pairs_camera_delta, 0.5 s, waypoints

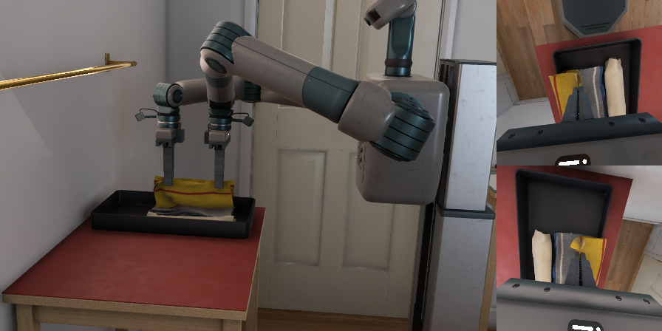R -239 47 1673, -3 97 23, 9 -22 97, 3. L -87 55 1661, -4 97 23, -9 22 -97, 3. Base. Camera 539, 3 -97 -23

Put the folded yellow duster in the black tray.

R: position x=-5 y=+41 z=-25 rotation rx=-0.1 ry=-0.1 rz=+0.1 grip=-3 | L: position x=-4 y=+41 z=-25 rotation rx=-0.2 ry=+0.0 rz=-0.2 grip=+2 | base forward=+0 left=+0 turn_left=+0.0
